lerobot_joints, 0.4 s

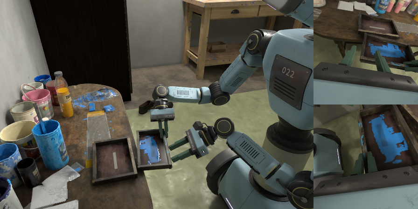R joints 9 24 6 87 73 -94 99, 418 -259 521, 13 77 -63, 98 -17 -1, 11. L joints 16 -1 -61 100 145 71 55, 436 -84 577, 86 -15 -48, -17 -99 0, 52. Torso joints 17. Camera 661 496 1166, -23 -82 -52, -96 27 0
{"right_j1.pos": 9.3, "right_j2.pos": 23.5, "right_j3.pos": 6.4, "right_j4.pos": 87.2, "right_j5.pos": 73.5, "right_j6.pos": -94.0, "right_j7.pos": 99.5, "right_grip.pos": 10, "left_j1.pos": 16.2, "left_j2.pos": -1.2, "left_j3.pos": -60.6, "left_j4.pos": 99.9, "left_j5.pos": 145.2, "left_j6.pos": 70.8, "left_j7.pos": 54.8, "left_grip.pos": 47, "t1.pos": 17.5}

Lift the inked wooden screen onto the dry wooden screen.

{"right_j1.pos": 9.2, "right_j2.pos": 23.5, "right_j3.pos": 6.6, "right_j4.pos": 87.3, "right_j5.pos": 73.7, "right_j6.pos": -93.9, "right_j7.pos": 99.3, "right_grip.pos": 0, "left_j1.pos": 17.5, "left_j2.pos": -1.8, "left_j3.pos": -59.3, "left_j4.pos": 93.6, "left_j5.pos": 145.4, "left_j6.pos": 66.0, "left_j7.pos": 56.9, "left_grip.pos": 47, "t1.pos": 17.5}
